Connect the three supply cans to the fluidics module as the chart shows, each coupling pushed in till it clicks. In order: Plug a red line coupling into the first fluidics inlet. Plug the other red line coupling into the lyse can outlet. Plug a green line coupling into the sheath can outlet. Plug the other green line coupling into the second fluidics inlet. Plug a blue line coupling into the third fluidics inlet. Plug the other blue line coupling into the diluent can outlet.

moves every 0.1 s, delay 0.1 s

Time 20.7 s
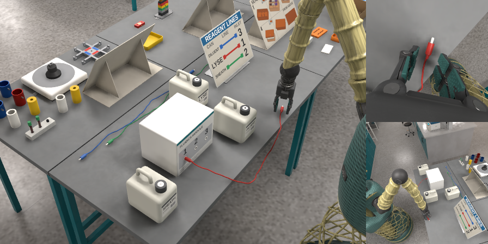C542 R617840649502600505595500469044e628666620

R501503504
R501507503
R501510501
R500510499
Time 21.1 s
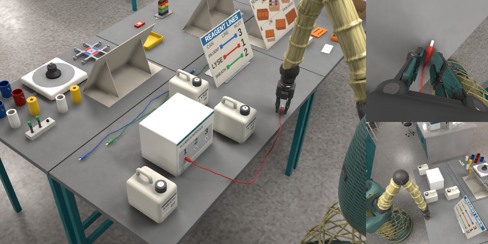C542 R617842650502600505595500469025e628667622

R500508499
R500506499
R500505499
hold
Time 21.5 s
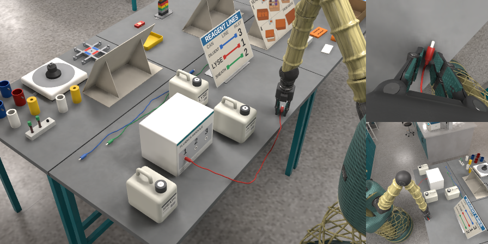C542 R617845650502600505595500469025e626670625

hold
R500502499500500500490
R500501499500500500490
R500501499501500500490
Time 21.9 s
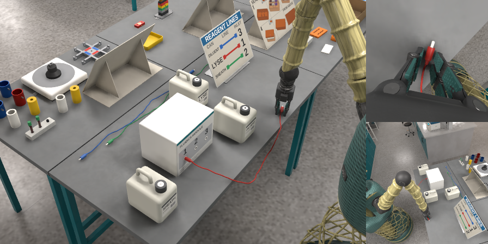C542 R617845650502600504595500469021e626670625

R500501500501500500484
hold
hold
hold
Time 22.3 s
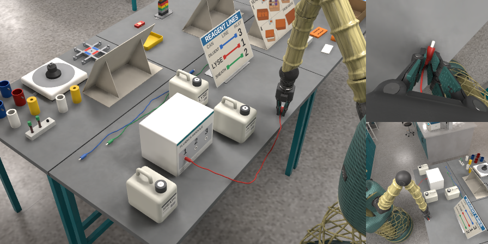C542 R617845650502600505595500469013e626670625

hold
R500491500
R499480499
R495466494498501501500
R490456489496503501500
